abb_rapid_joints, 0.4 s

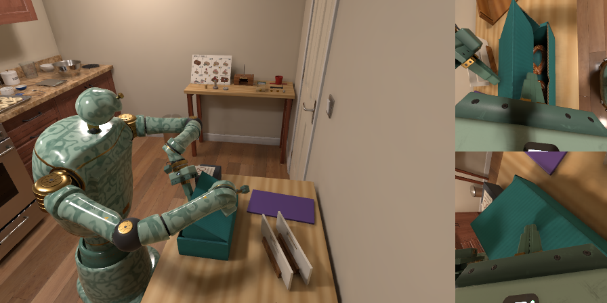R joints 96 23 -73 64 -97 99 -36, 608 -52 139, -16 61 -77, 67 -51 -54, 0. L joints 98 24 -82 120 -144 82 -35, 488 -50 149, 41 -51 -76, -80 19 -56, 0. Torso joints 216. Base. Camera 750 -792 842, -13 84 -53, 99 15 -1
T_ROB_R: MoveAbsJ [95.8,22.9,-73.0,64.2,-97.3,98.6,-36.3], vmax, fine, tool0;
T_ROB_R: g_MoveTo 0.0;
T_ROB_L: MoveAbsJ [98.4,24.0,-81.9,120.0,-144.1,81.6,-35.0], vmax, fine, tool0;
T_ROB_L: g_MoveTo 0.0;
Set_torso [216.2];
Set_base [0.0,0.0,0.0];

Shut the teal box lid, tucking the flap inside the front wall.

T_ROB_R: MoveAbsJ [95.6,22.9,-73.0,64.2,-97.3,98.8,-36.4], vmax, fine, tool0;
T_ROB_R: g_MoveTo 4.7;
T_ROB_L: MoveAbsJ [98.1,23.9,-82.2,119.3,-144.5,81.2,-35.1], vmax, fine, tool0;
